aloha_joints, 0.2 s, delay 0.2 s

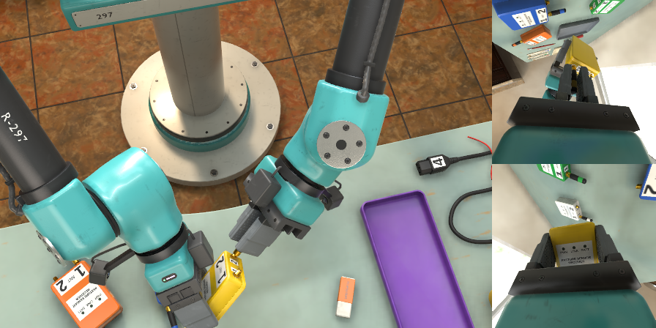R joints -5 46 88 140 -4 122, 766 -71 144, 67 26 -69, -73 4 -69, 65. L joints -11 43 90 66 24 -140, 705 8 185, 47 -70 -53, 86 22 47, 12. Camera 872 -30 883, -36 8 -93, 21 98 0
[-0.200, 0.743, 1.574, 1.153, 0.419, -2.452, 0.13, -0.084, 0.806, 1.543, 2.447, -0.075, 2.128, 0.69]

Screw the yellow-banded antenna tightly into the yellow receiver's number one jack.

[-0.202, 0.743, 1.575, 1.144, 0.416, -2.370, 0.00, -0.084, 0.805, 1.545, 2.451, -0.073, 2.124, 0.58]
